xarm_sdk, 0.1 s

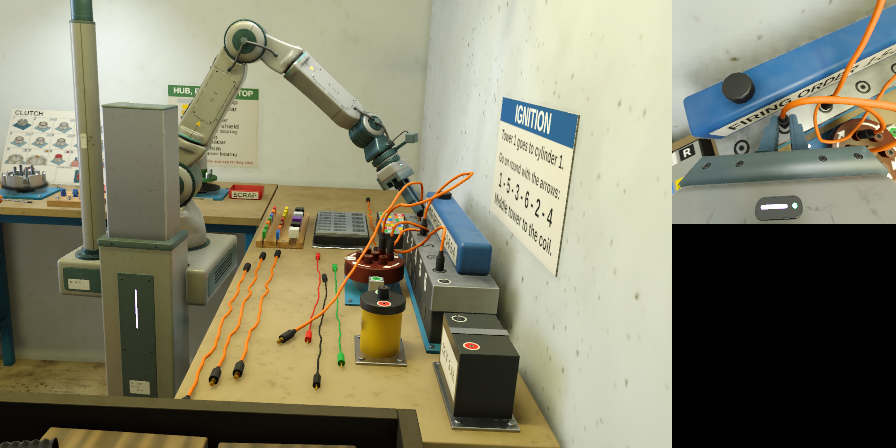R 62 -601 173, -20 -61 -77, -95 30 0, 14. Base. Camera -1422 -523 512, 96 8 -26, 9 -99 4
arm.set_servo_cartesian([62.2, -600.6, 172.5, 179.7, -39.9, -107.5])
arm.set_gripper_position(110)
base.move(0.0, 0.0, 0.0)

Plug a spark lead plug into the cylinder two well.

arm.set_servo_cartesian([63.3, -599.7, 167.9, 179.6, -39.9, -107.5])
arm.set_gripper_position(1)
